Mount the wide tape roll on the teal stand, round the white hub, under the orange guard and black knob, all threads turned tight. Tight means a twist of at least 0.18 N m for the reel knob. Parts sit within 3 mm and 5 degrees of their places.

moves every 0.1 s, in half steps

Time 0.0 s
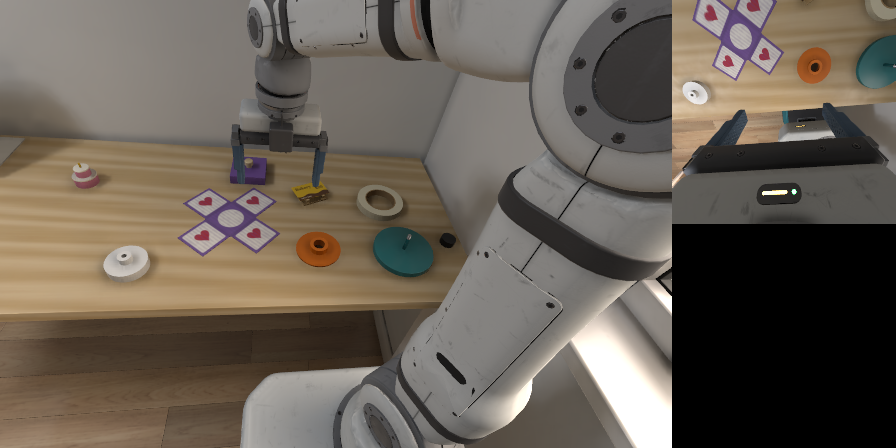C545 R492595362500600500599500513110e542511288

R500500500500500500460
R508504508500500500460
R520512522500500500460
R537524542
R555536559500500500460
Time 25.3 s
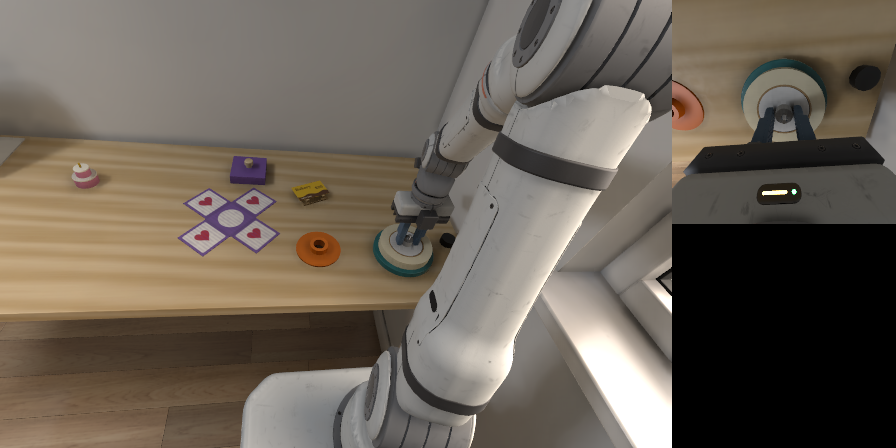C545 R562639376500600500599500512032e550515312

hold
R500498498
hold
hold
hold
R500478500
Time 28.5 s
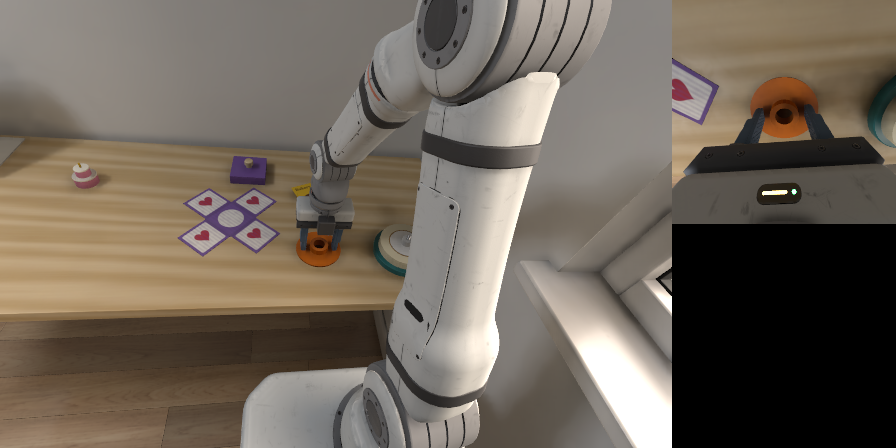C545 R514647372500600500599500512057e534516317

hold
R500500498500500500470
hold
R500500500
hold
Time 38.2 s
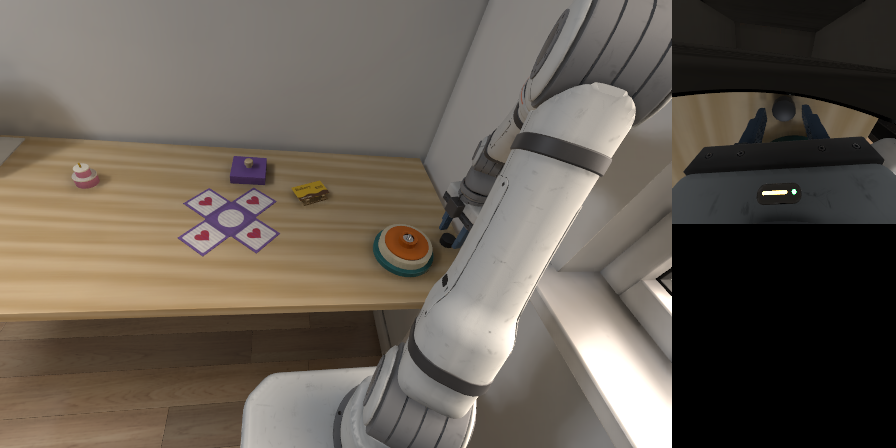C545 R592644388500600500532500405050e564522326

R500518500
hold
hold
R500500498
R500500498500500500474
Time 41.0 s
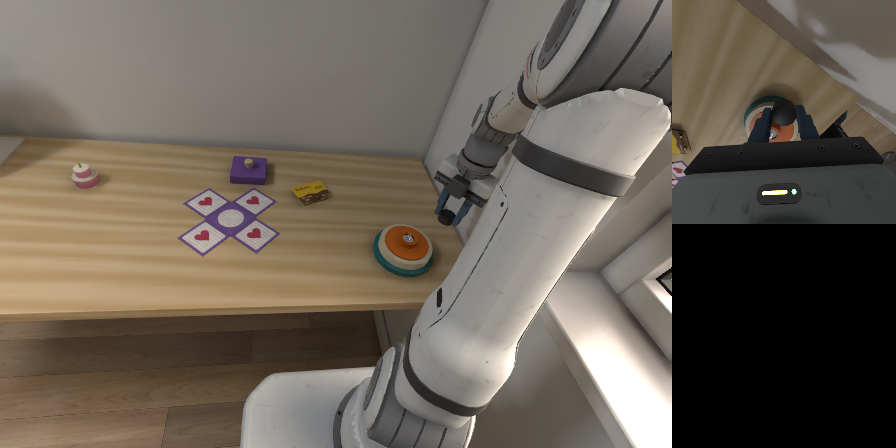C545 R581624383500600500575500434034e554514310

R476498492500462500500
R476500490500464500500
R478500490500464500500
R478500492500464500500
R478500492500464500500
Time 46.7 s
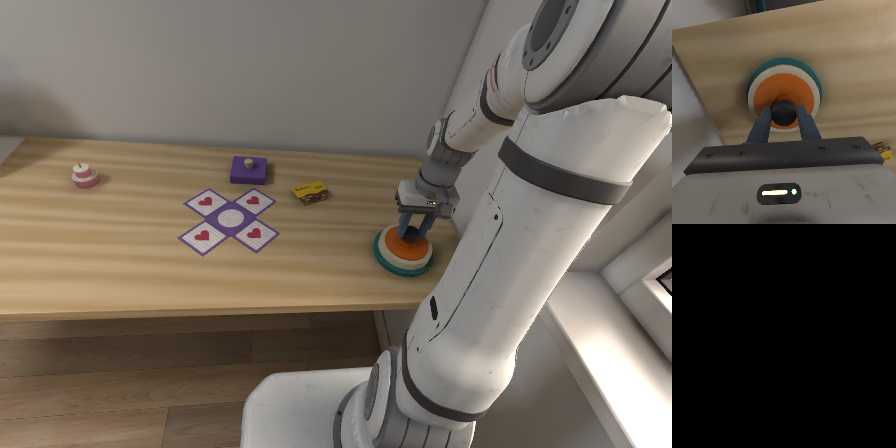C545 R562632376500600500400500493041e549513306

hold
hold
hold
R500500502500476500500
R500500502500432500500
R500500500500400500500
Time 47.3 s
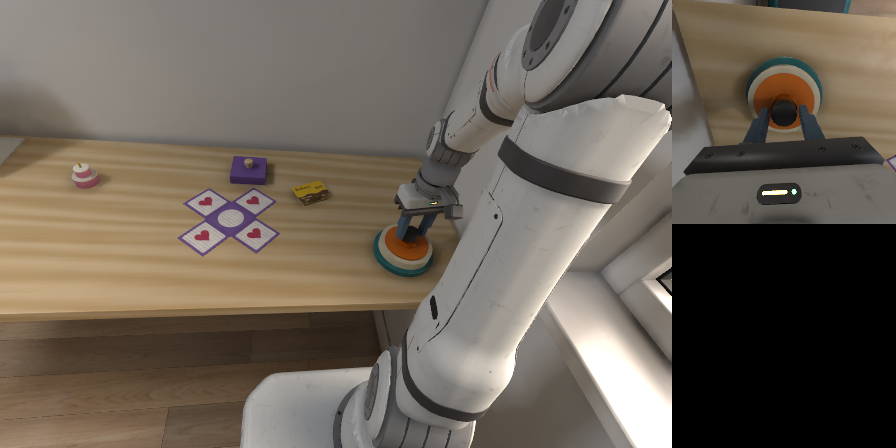C545 R562633376500600500407500463042e549513307

R500498498500388500500
R500498500500386500500
R500500500500386498500
R500500500500386498500
R500500500500384500500
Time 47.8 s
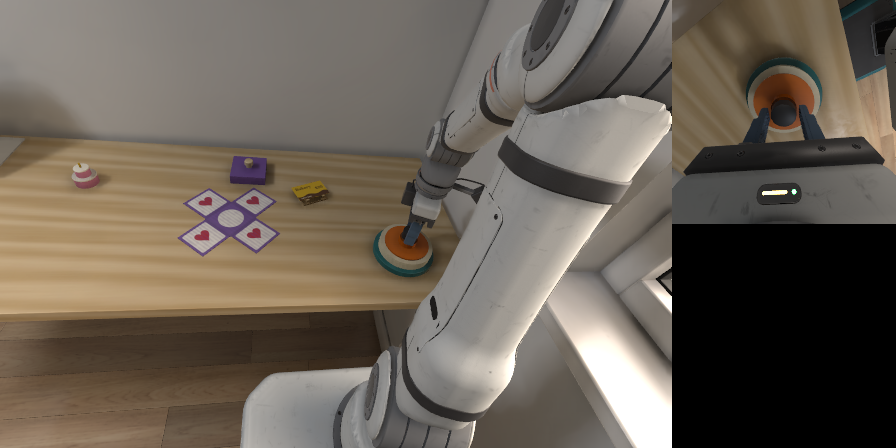C545 R562632376500600500483500401042e549513307

R500500500500384500500
R500500500500386500500
R500500500500386498500
R500500500500386498500
R500500500500386500500
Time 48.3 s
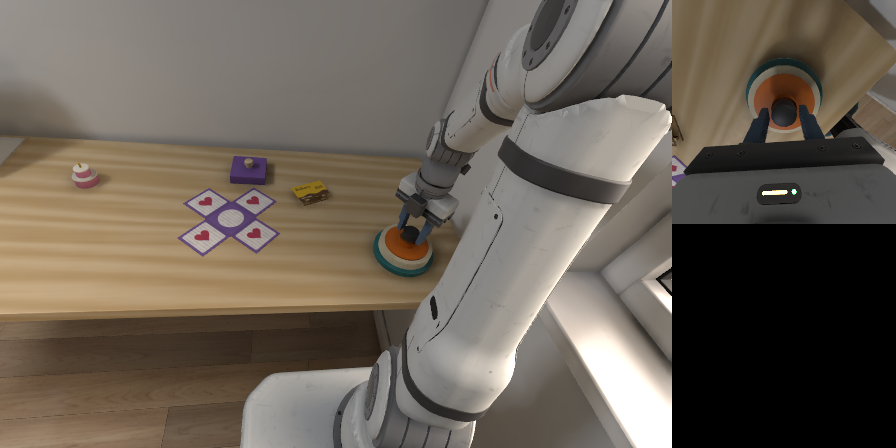C545 R562633376500600500576500435042e549513307

R500500500500386500500
R502500500500386500500
R500500500500386498500
R500500500500386498500
R500500500500386498500
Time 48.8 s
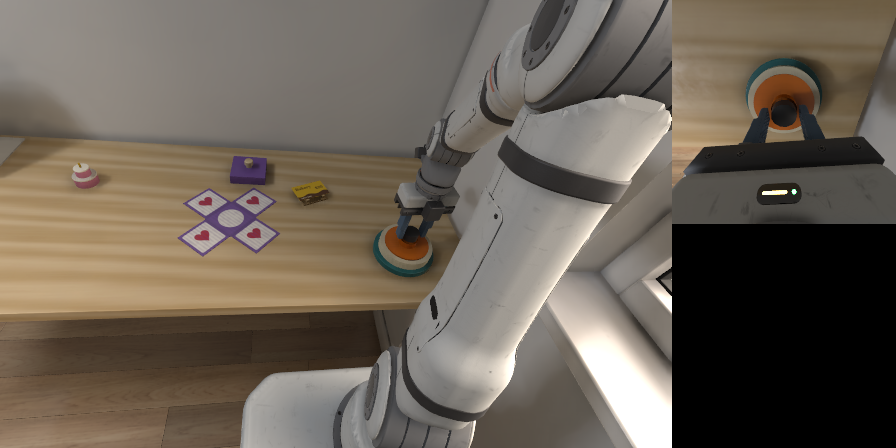C545 R562633376500600500595500531042e549513307

R500500500500386500500
R500498500500386500500
R500498500500386500500
R500500500500384498500
R500500500500384498500
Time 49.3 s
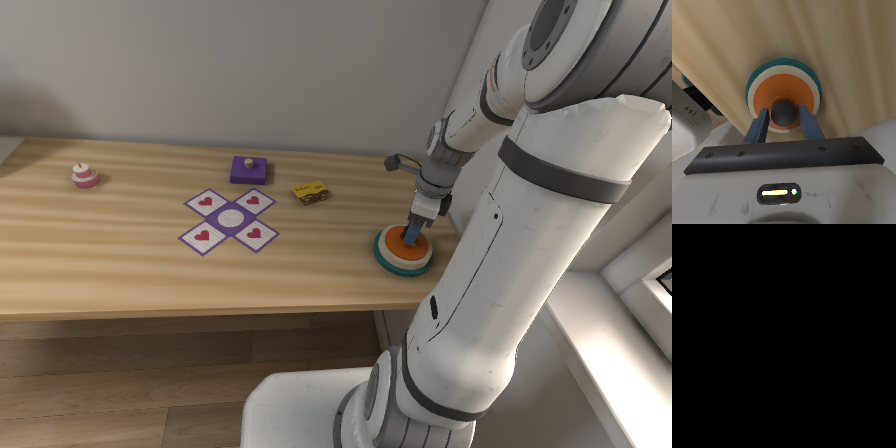C545 R562633376500600500522500598042e549513307

R500500500500386500500
R500500500500386500500
R500500500500386500500
R500500498500386500500
R500500500500386500500
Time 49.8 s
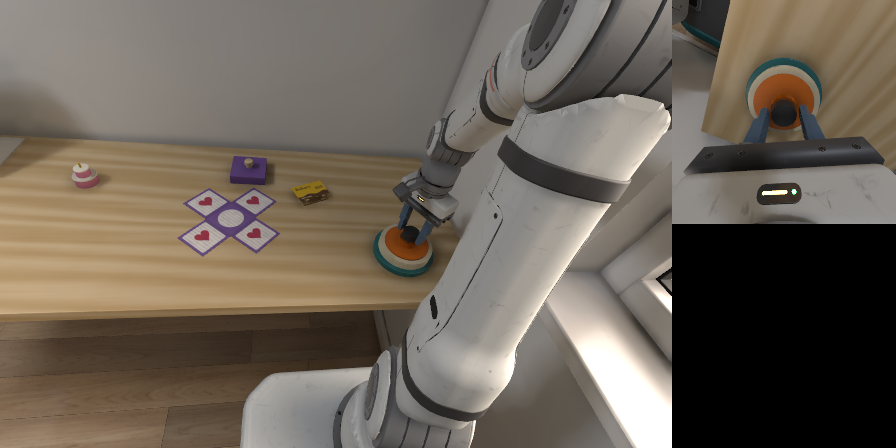C545 R562633376500600500428500569042e549513307

R500500500502410500500
R500500500502454500500
hold
hold
R500498500500500500482
hold
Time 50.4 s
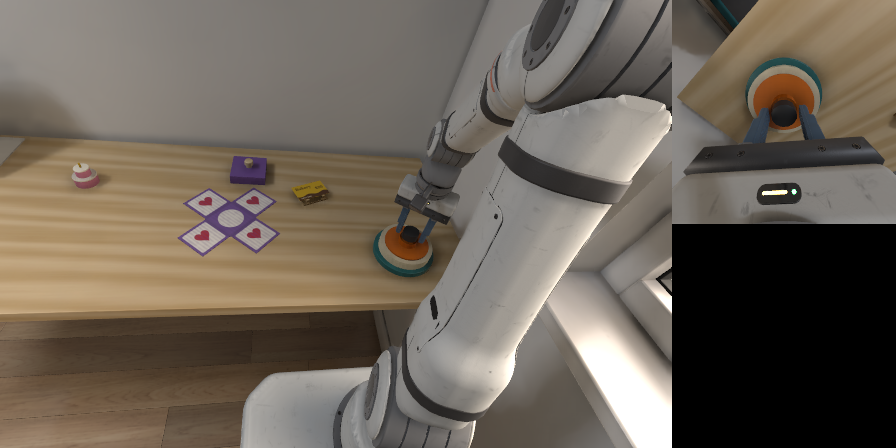C545 R562633376500600500410499544042e549513307

hold
hold
hold
hold
R500500500500524500490
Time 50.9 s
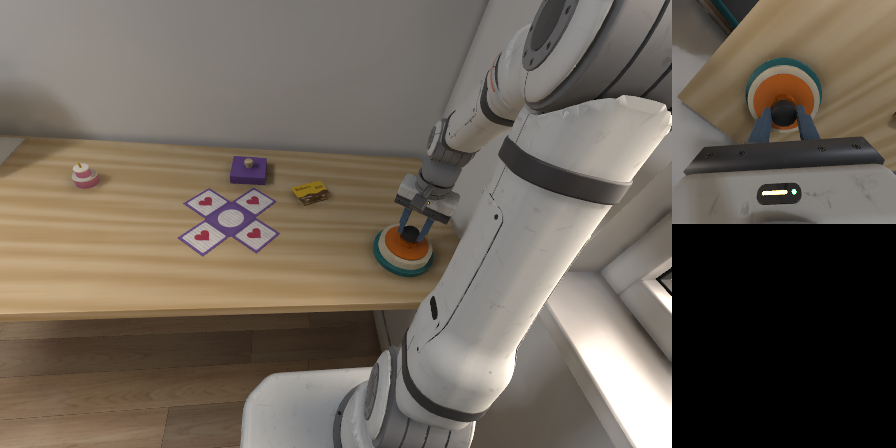C545 R562632376500600500410499544034e549513306

R500500500500568500500
R500500500500602500500
R500500500498614500500
R500500500500614502500
R500500500500614502500
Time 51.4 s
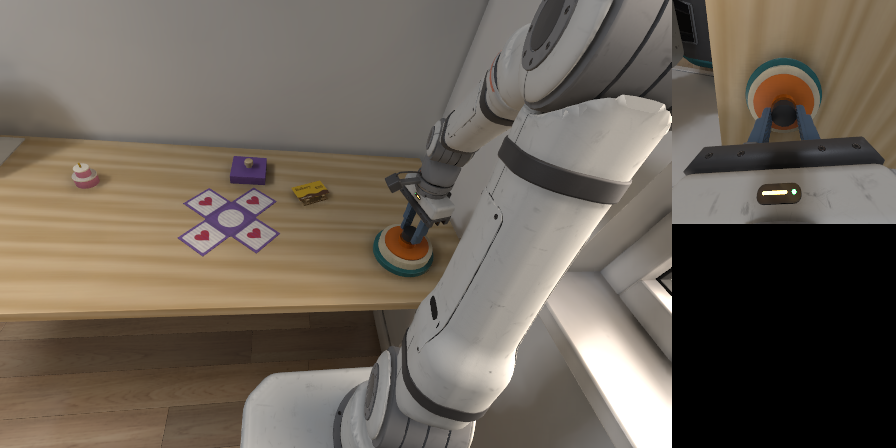C545 R562632376500600500471500596034e549513307

R500500500500614500500
R500500500500614500500
R500500500500614502500
R500500500500616502500
R500500500500616502500
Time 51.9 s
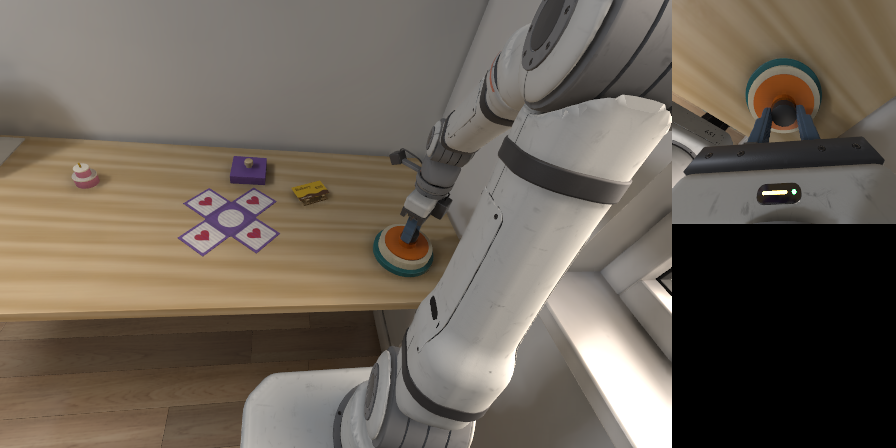C545 R562633376500600500567500574034e549513307

R500500500500614500500
R500502500500614502500
R500502498500614502500
R500502498500614502500
R500502498500614502500
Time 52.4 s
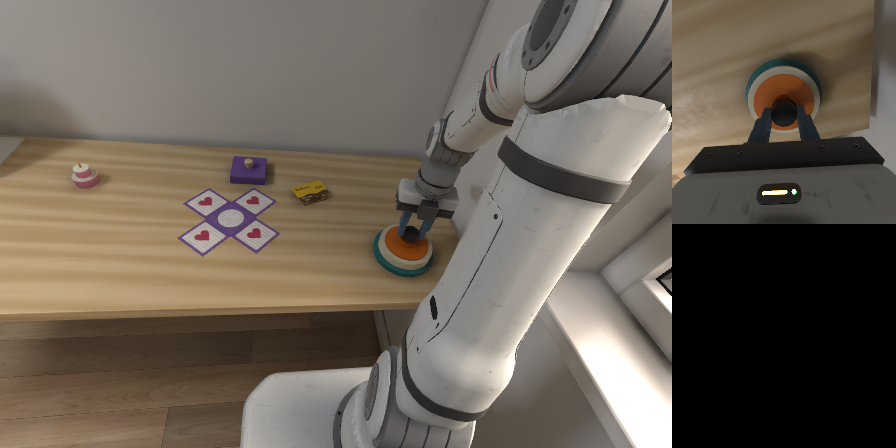C545 R562633376501600500598499481034e549513307

R500502498500616502500
R500502500500616502500
R500502500500614502500
R500502500500614502500
R500502500502614502500
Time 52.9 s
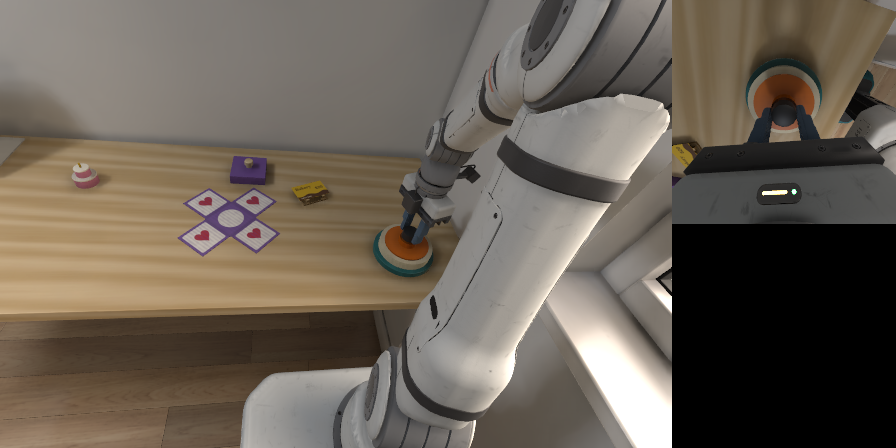C545 R562633376501600499534499406034e549513307

R500502500502614502500
R500502500502614502500
R500502500502614500500
R500502500502616500500
R500502500502616500500
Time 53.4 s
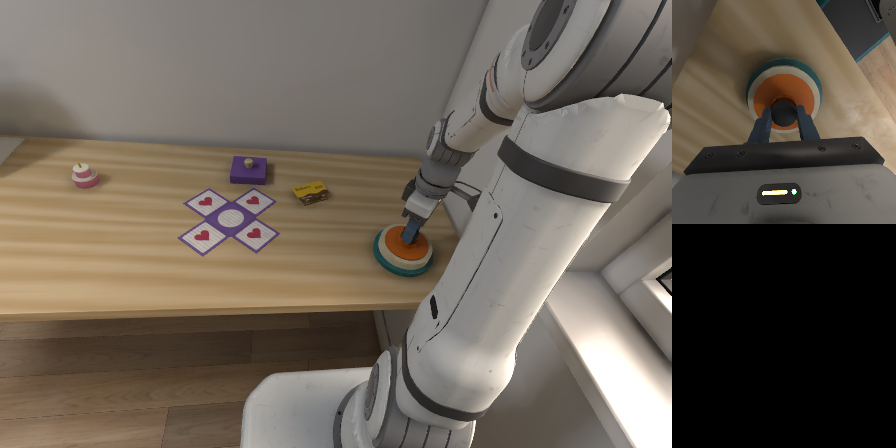C545 R562633376500600500437500422034e549513307

R500502500500614500500
R500502500500614500500
R500502500500590500500
R500502500500546500500
hold
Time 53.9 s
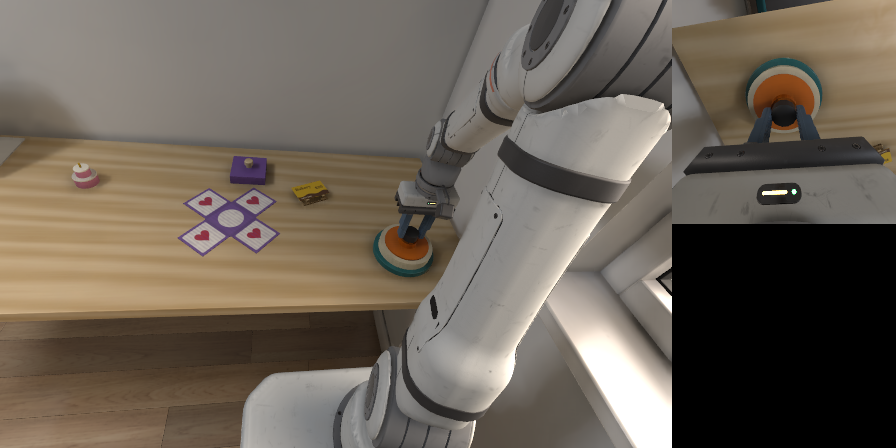C545 R562633376500600500400500493034e549513307

hold
R500500500500500500510
R500500500500500500508
hold
hold
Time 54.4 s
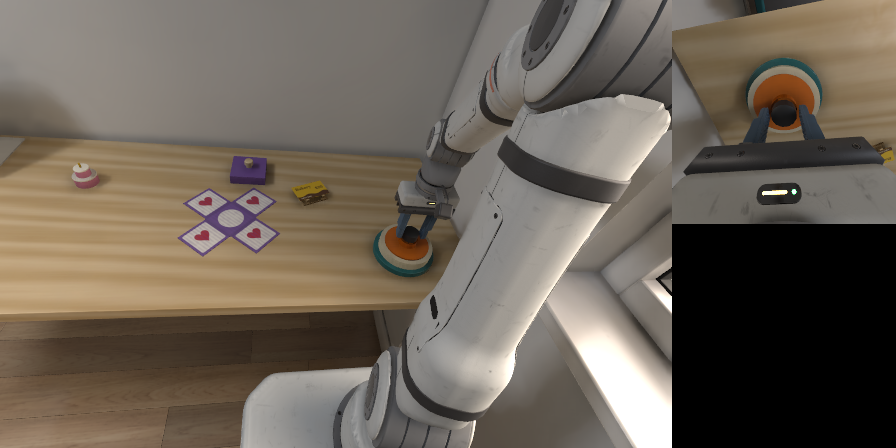C545 R562633376500600500400500493042e549513307

R500500500500492500500
R500500500500454500500
R500500500500412500500
R500500500500390500500
R500500500500386500500
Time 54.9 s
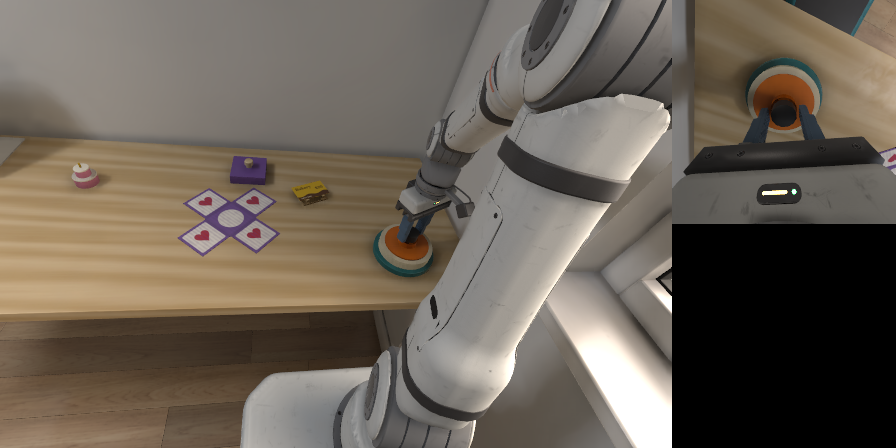C545 R562633376500600500423500437042e549513307

R500500500502386500500
R500500500502386500500
R500500500500386498500
R500500500500386498500
R500500500500386500500
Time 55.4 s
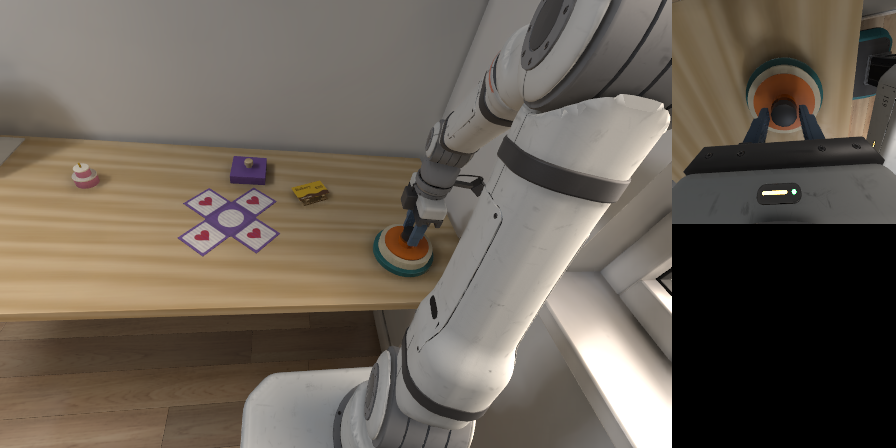C545 R562633376500600500514500401042e549513307

R500498500500386500500
R500498500500386500500
R500500500500384498500
R500500500500384498500
R500500500500386500500
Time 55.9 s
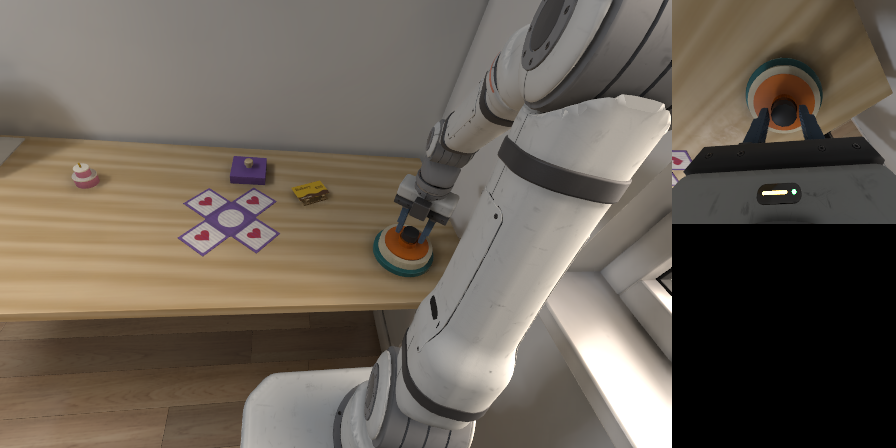C545 R562633376500600500588500452042e549513307

R500500500500386500500
R502500500500386498500
R500500500500386498500
R500500500500386500500
R500500500500386500500
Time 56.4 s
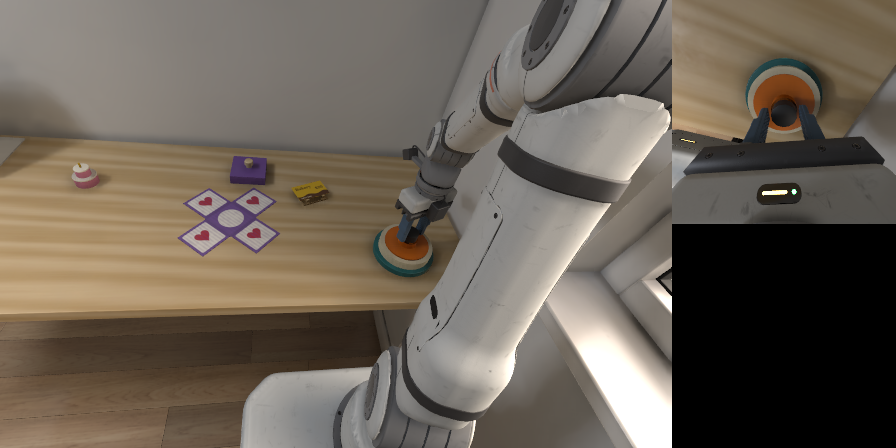C545 R562633376500600500581500559042e549513307

R500500500500386498500
R500500500500386498500
R500500500500386500500
R500498500500386500500
R500498500500386500500
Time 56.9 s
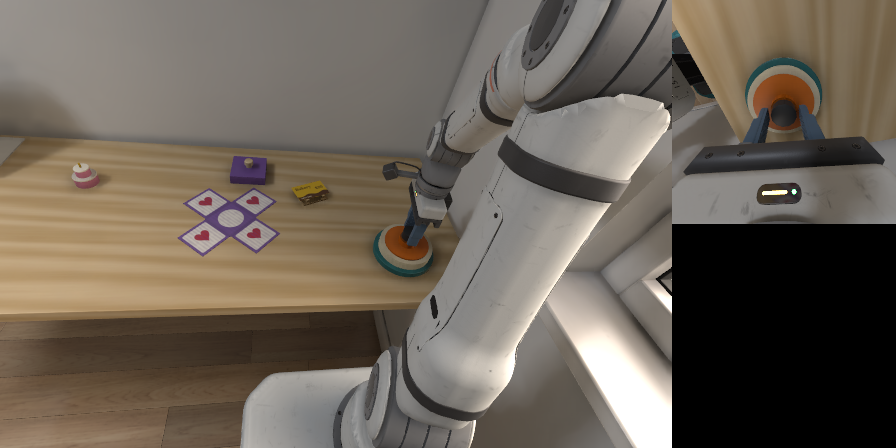C545 R562633376500600500491500600042e549513307

R500500500500386498500
R500500500500386500500
R500500500500384500500
R500500500500392500500
R500500500502432500500
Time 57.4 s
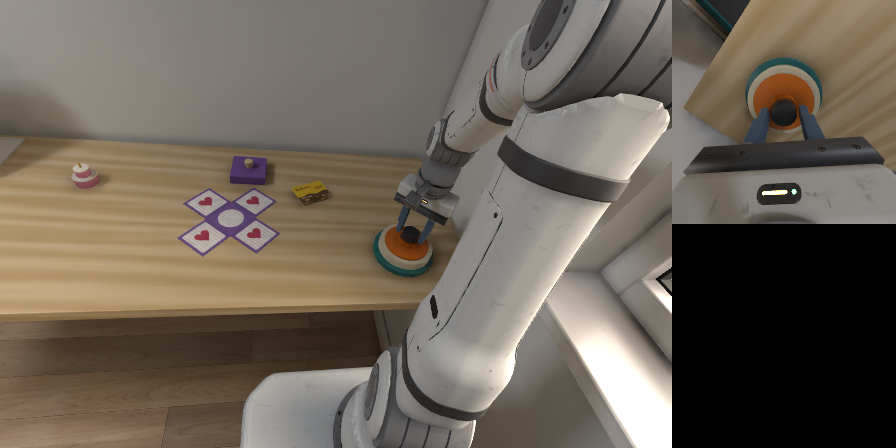C545 R562633376500600500416500554042e549513307

R500500498500474500500
hold
R500500500500500500482
hold
hold
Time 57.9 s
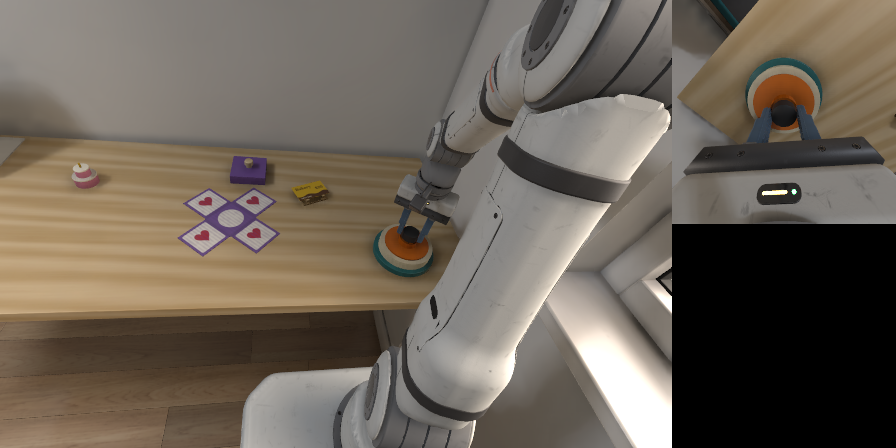C545 R562633376500600500410500544035e549513307

hold
R500500500500508500490
R500500500500546500490
R500500500500588500500
R500500500500610500500
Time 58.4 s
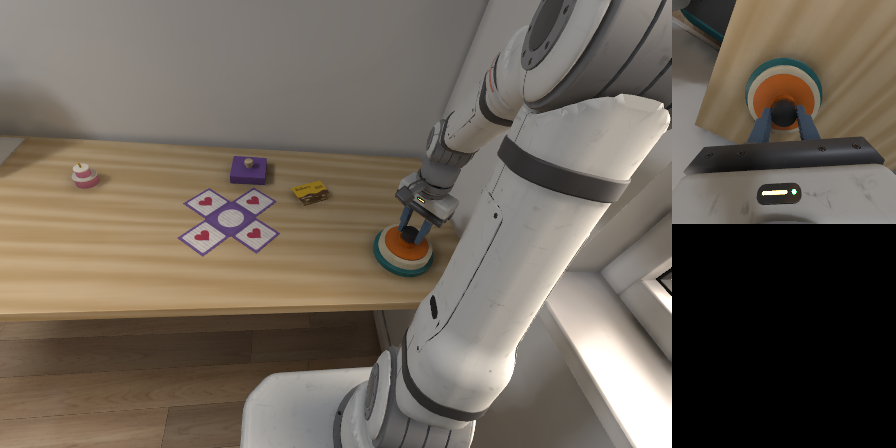C545 R562633376500600500436500577035e549513307

R500500500500612500500
R500500500500614500500
R500500500500614502500
R500500500500614502500
R500500500500614500500
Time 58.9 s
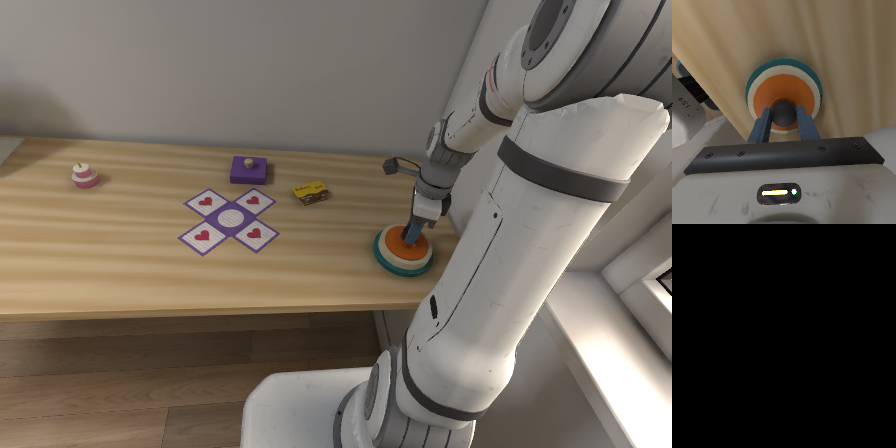C545 R562633376500600500532500595035e549513307

R500500500500616500500
R500500500500616502500
R500500500500614500500
R500500500500614500500
R500500500500614502500
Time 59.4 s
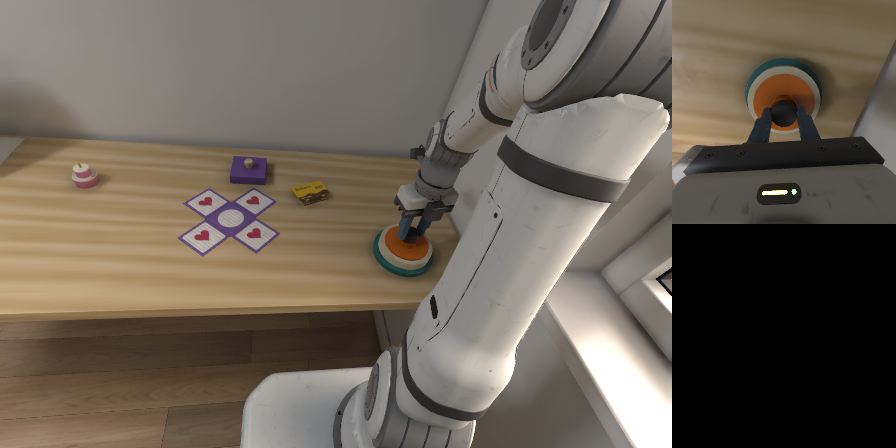C545 R562633376500600500598500521035e549513307

R500500500500614502500
R500500500500614502500
R500500500500614502500
R500500500500616502500
R500500500500616502500
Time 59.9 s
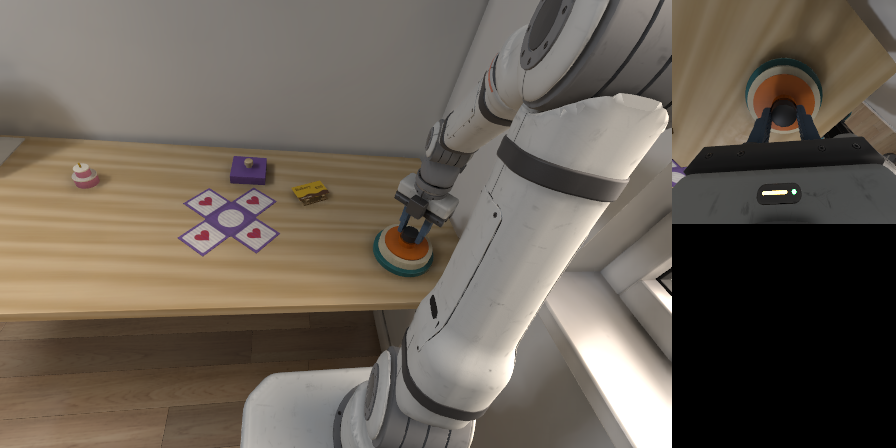C545 R562633376500600500569499427035e549513307

R500500500502614502500
R500500500502614502500
R500500500502614502500
R500500500502614500500
R500500500502614500500
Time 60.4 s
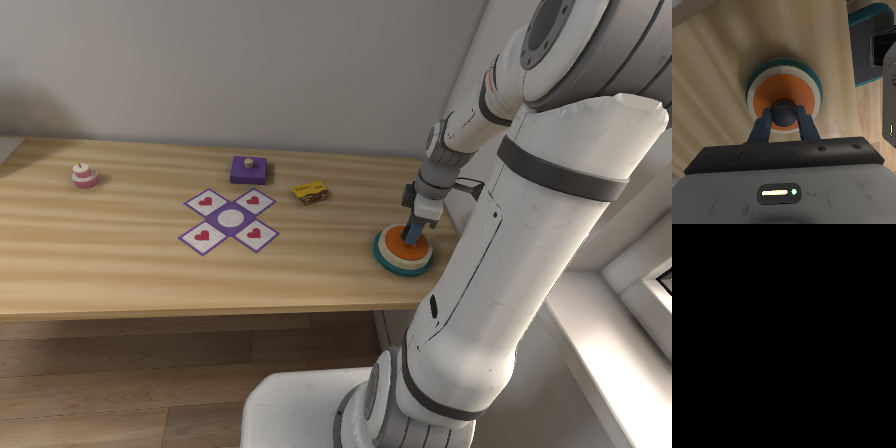C545 R562633376500600500484500401035e549513307

R500500500502616500500
R500500500502616500500
R500500500502614500500
R500500500502614500500
R500500500500606500500
